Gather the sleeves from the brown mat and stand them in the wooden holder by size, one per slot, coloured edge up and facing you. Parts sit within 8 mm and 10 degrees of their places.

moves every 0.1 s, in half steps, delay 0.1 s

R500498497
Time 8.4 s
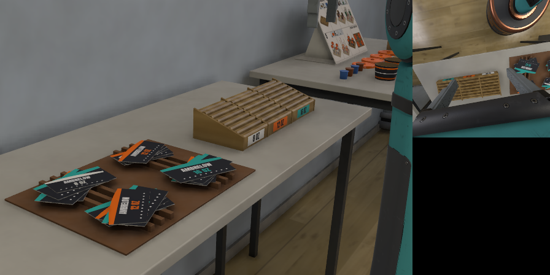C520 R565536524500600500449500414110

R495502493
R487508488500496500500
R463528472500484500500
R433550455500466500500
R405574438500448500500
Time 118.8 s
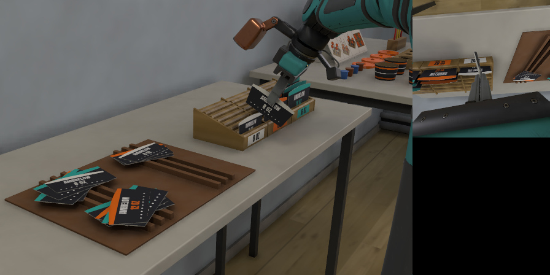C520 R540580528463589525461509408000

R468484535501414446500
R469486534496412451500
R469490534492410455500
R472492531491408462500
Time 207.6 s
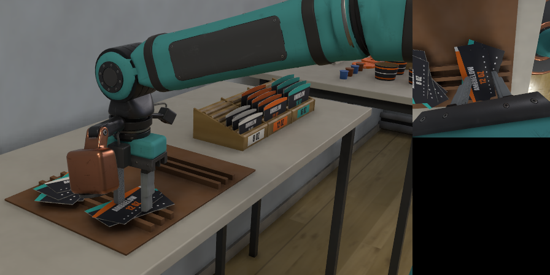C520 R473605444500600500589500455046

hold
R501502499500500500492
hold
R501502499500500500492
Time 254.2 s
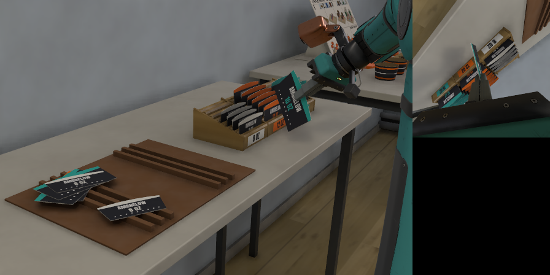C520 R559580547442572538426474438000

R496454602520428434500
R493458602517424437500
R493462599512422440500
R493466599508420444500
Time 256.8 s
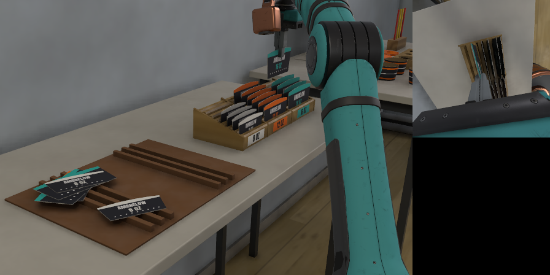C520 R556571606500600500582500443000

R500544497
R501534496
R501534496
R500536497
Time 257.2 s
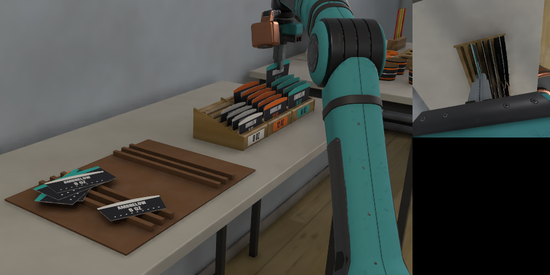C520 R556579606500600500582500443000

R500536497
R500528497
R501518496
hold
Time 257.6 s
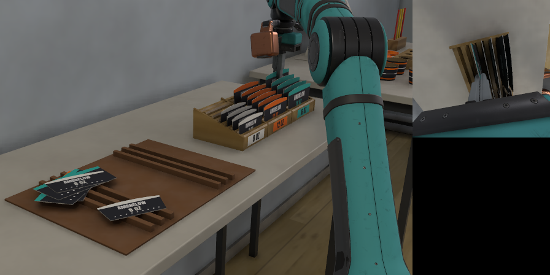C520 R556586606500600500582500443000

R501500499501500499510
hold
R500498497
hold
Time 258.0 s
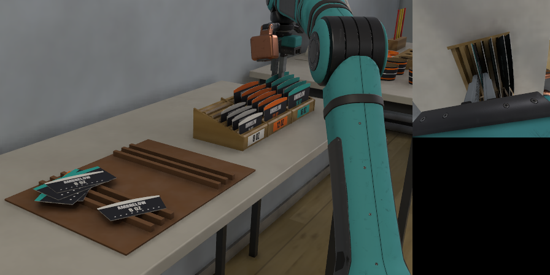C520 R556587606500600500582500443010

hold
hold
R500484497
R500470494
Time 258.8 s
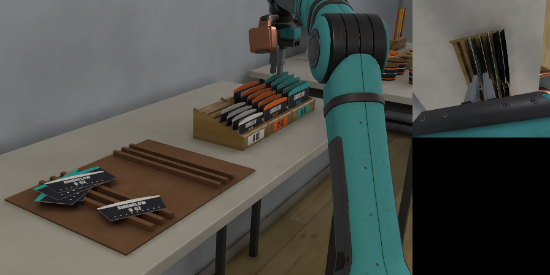C520 R554580602500600500582500443010

R433492366500512500500
R429502356499514501500
R427506352499514501500
R426508350499514501509
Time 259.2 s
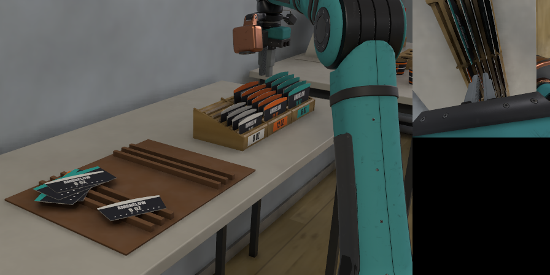C520 R543579581500600500578500438010

R426510347500514500500
R424512346500514500507
R424514346499512501500
R423514345499512501507
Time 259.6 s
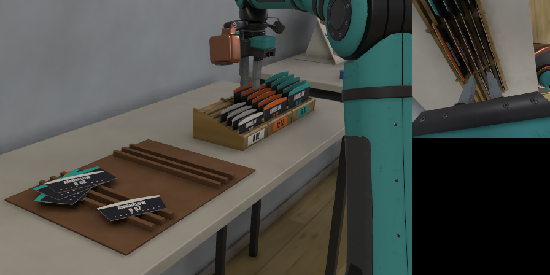C520 R530581556501600501573500431026

R424516346499512501500
R424516343499512501507
R424518343499512501500
R423518345499512501507
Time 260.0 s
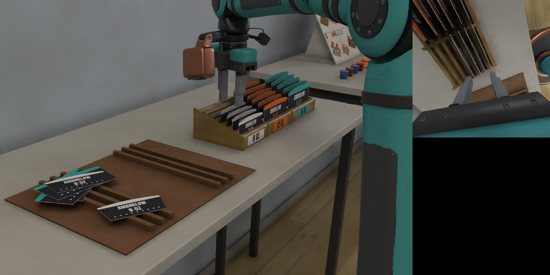C520 R515585527501600500567500426040

R423518345499510501500
R423518345499510501506
R424520346499512501500
R424520346499512501506
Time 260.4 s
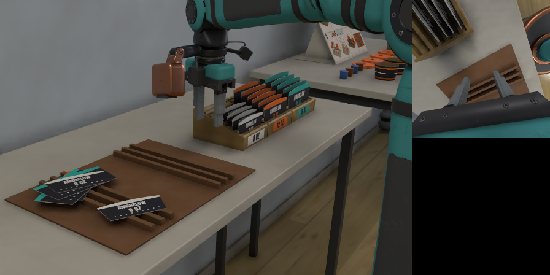C520 R504588505501600500563500422053

R423522348499512501500
R423522348500512503500
R423524348500514503500
R424526349499514501500
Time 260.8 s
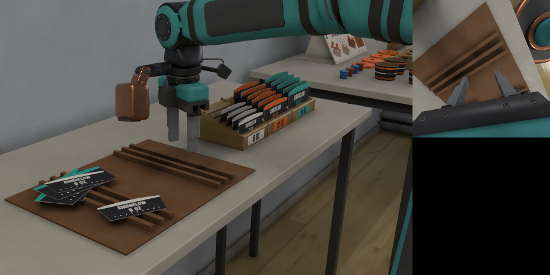C520 R491592480501600501557500418059

R426528350499514501500
R427530357499514501500
R437530374
R449530399497506503500
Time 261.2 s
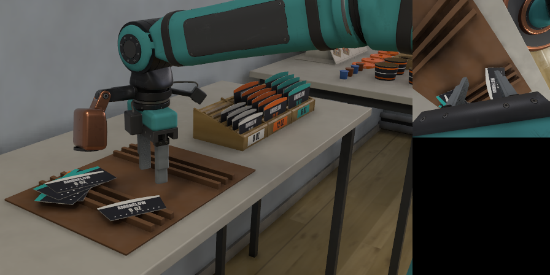C520 R479597455501600501550501413059

R467528435
R482522467
R492514488
hold
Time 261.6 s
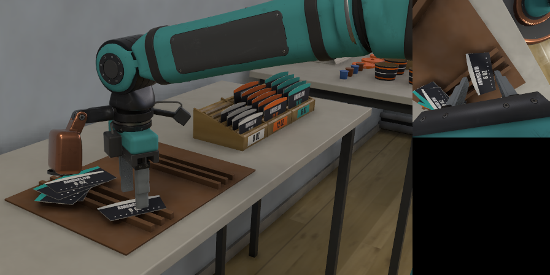C520 R474602445500600500548500412059

hold
hold
R499508499
R499516499
R499520499
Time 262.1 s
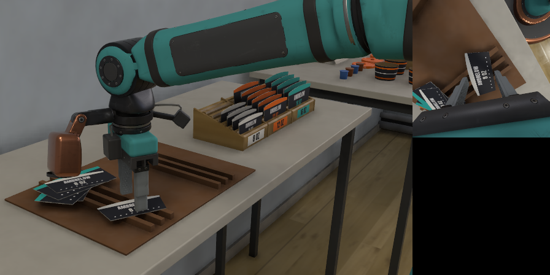C520 R473603445500600500548500412059

R501514499
hold
hold
hold
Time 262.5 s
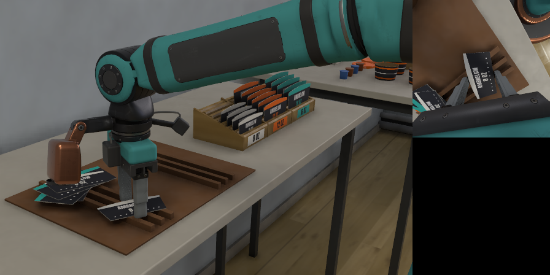C520 R473606444500600500548500412059

R501500499500500500492
hold
R501500499500500500492
hold
hold
R501500501500500500492
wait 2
R501500499
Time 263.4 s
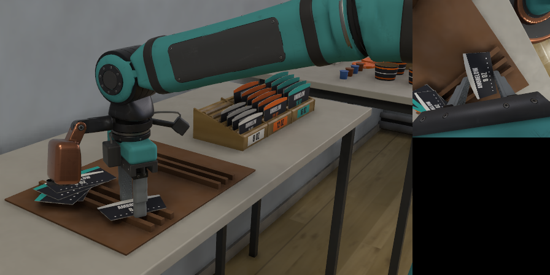C520 R473606445500600500548500412055

R501498499
R501492499
R504484501500502500500
R522472517500508500500
R545466536500522500500
R569470558500550500500
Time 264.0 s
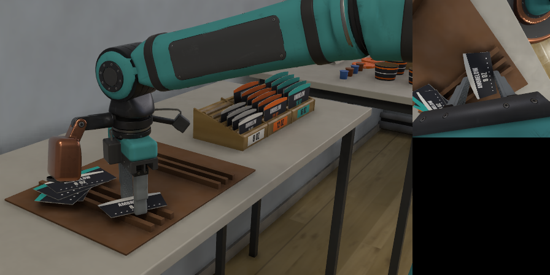C520 R475603446500600500546500411055

R584478571501576499500
R591486578501596499500
R596492582501604499500
R600496583501606499500
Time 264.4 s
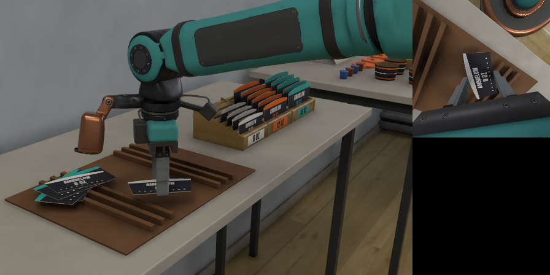C520 R486600456500600499513499401055

R603498586501606499500
R607498590503606497500
R610500593503606497500
R613502593503606497500
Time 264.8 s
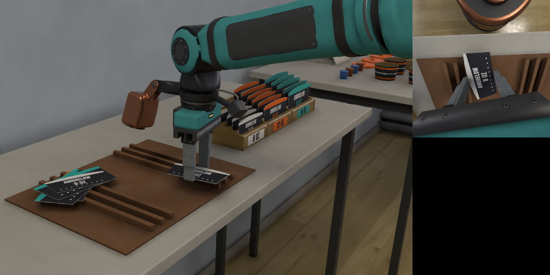C520 R502600470499600499453499412055

R614504591503606497500
R614506591501606499500
R614508591501606499500
R611510589501606499500
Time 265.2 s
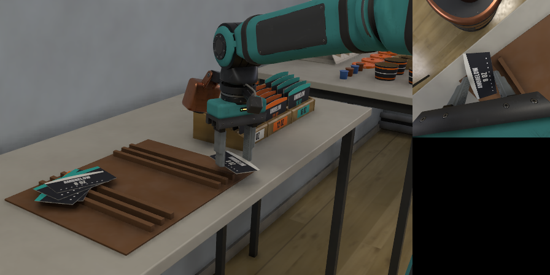C520 R521600486499600499411499455055

R610510584501606496500
R607512582501606496500
R604514579500604497500
R599518572501586499500
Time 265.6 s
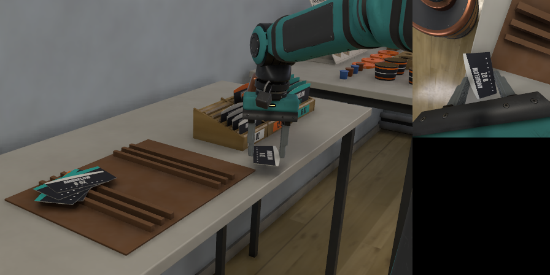C520 R539602500499600500401499515055

R589522566501566499500
R569526549503538497500
R547528532500518497500
R525524515
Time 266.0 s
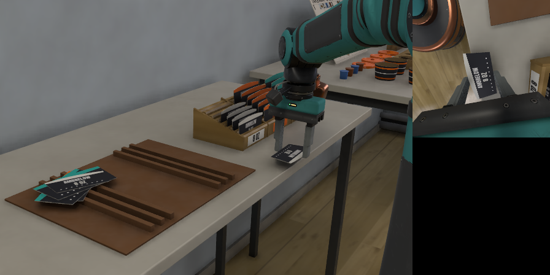C520 R554606512499600500416499554055

R512518505
hold
R501502499501500499510
hold
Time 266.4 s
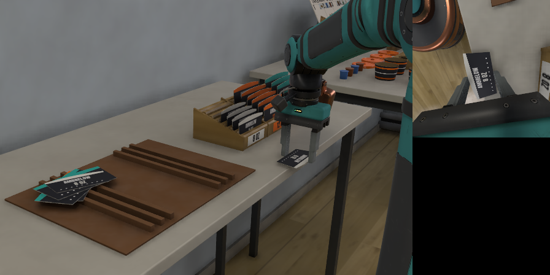C520 R557610514500600500417500556055

hold
hold
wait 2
R500492497506500508500
R501488496511500518500
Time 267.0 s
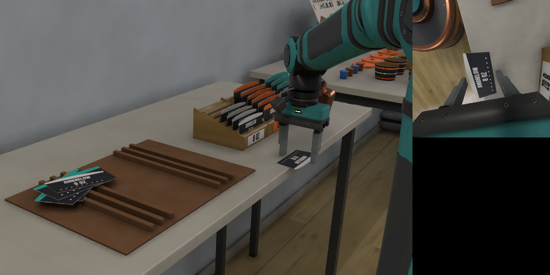C520 R557610514501600500417500556065

R504484496520500529500
R505484494526500537500
R507486495529502543500
R508490491532502545500
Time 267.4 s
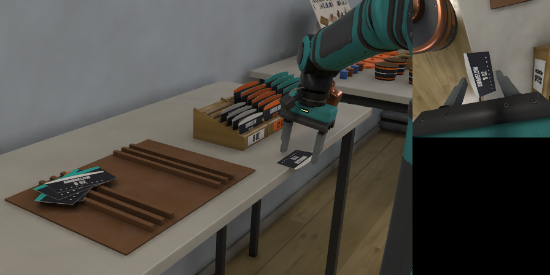C520 R557608513484598511419481555065

R511492491532502545500
R512496490533500544495
R514496491533500544500
R514498491532500545495
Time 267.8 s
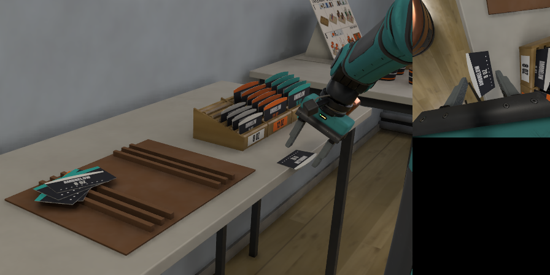C520 R559607512462589525427455551060

R511500491532500545500
R511500491532500545494
R507500493532500545500
R505502494532500545494
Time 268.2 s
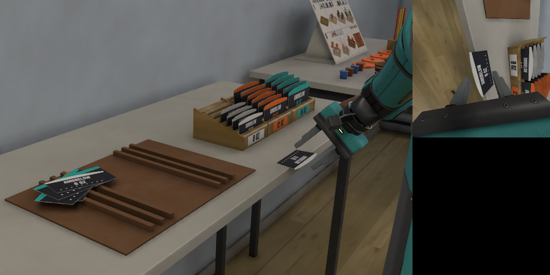C520 R560607511441571540442429540049

R503502497532502545500
R501502499532502545492
R497502503530500547500
R493500505530500547495
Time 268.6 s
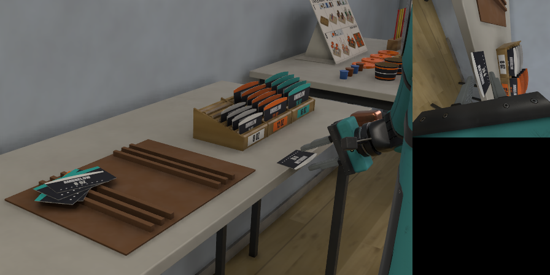C520 R561608511425542552465409523035

R490498507527500538500
R489498506521500530500
R493498505514500518500
R496498502506500511470
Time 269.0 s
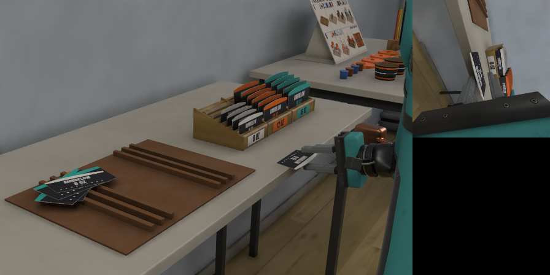C520 R559608512419519556484402510030

hold
hold
hold
hold
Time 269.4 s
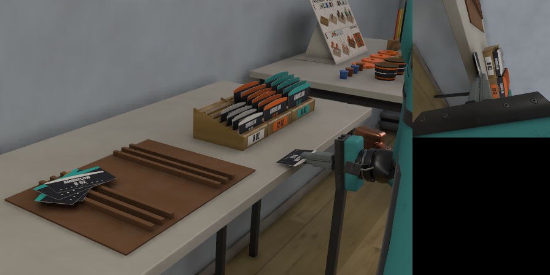C520 R559608512418514556489401508000

hold
R500486497
R499470499501500496500
R492444506506496479500
R481424515511492458500
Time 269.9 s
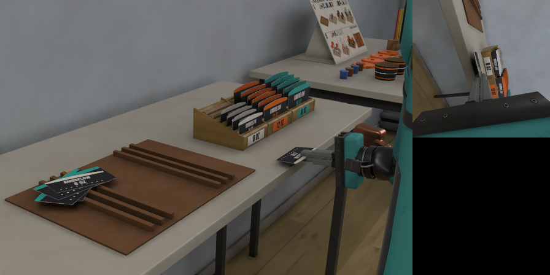C520 R559606513418515556488401508000

R473420521523486437500
R469428525531478422500
R470440527539470416500
R470448530542462416500
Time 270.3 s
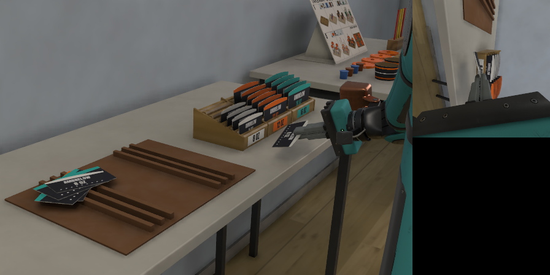C520 R554594516423536552454412493000

R467452530540456418500
R465454533539452419500
R460456534536446422500
R459458536534442425500
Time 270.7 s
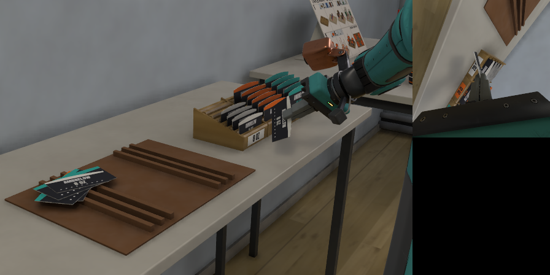C520 R548587522434560544425448460000

R458462537531436428500
R456464539525432431500
R455466540521428433500
R454468542518426436500
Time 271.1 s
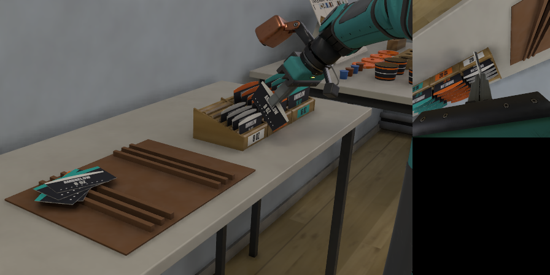C520 R540580529451581533437493423000

R452470540513422439500
R452472540510418442500
R454476539505416445500
R454478539501414446500
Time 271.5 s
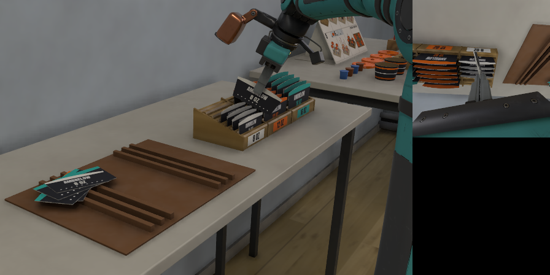C520 R533576536468592522474514405000

R455482537495412449500
R455484537491410454500
R458488534490406461500
R459490533490404469500
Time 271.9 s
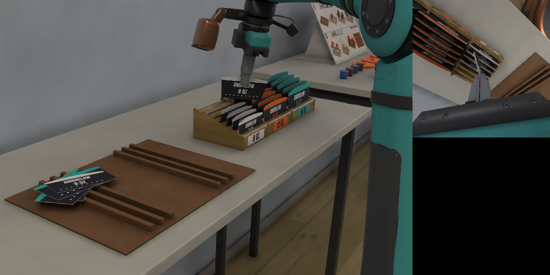C520 R525574542488599508528511405000

R462494530492402479500
R464500530494408486500
R471510522497432492500
R479516516498460496500
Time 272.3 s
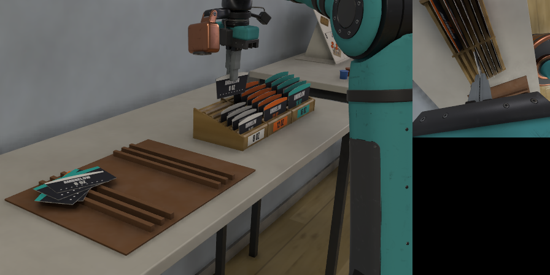C520 R518574549499600501578501437000

R489514506
hold
hold
hold
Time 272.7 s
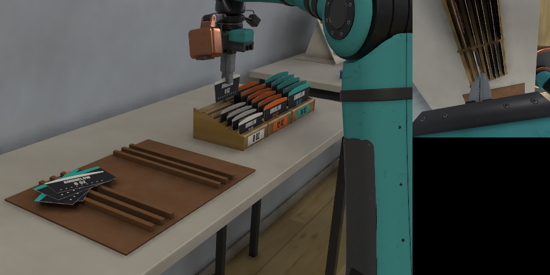C520 R517576550500600500582500443000

R501514499
R501528499
R501538499
R500536497
R500534497
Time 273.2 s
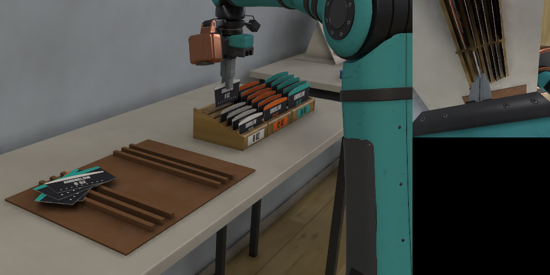C520 R517580550500600500582500443000

R500536497
R500538497
R501538496500498500500
R500530497
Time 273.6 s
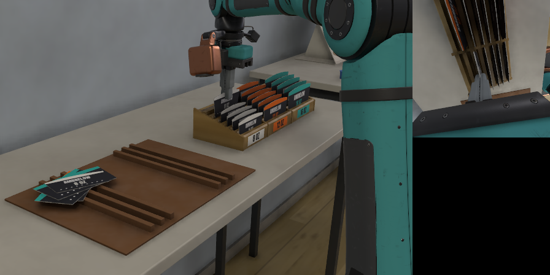C520 R517587550500600500582500443000

R501518499
R501508499
R501502499500500500510
hold
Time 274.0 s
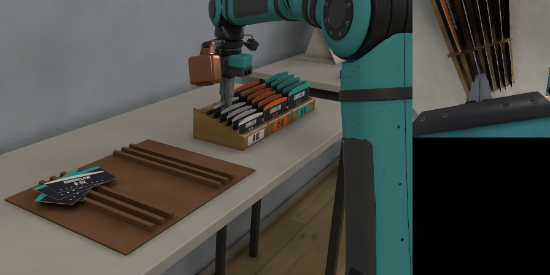C520 R517591550500600500583500444000

hold
hold
hold
hold
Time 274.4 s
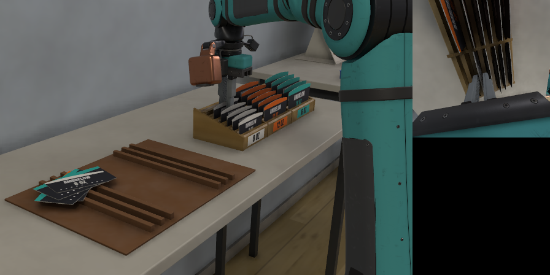C520 R517591550500600500583500444010

R501486496
R498472493
R482454475501502501500
R460446452500506500500
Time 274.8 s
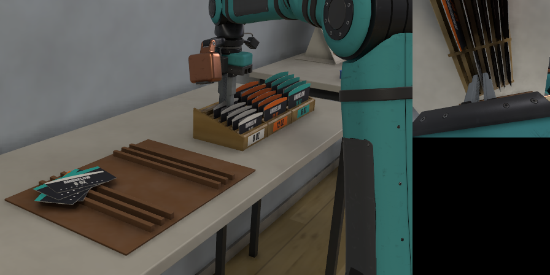C520 R517589549500600500583500444010

R433458419500510500500
R410478393500516500500
R397498378500518500500
R391508373500518500510
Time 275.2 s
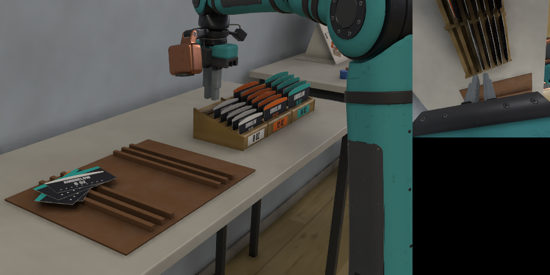C520 R503583534500600500578500437010

R391514373500518500500
R391518373500516503512
R391520373500516503500
R393522372499516501511
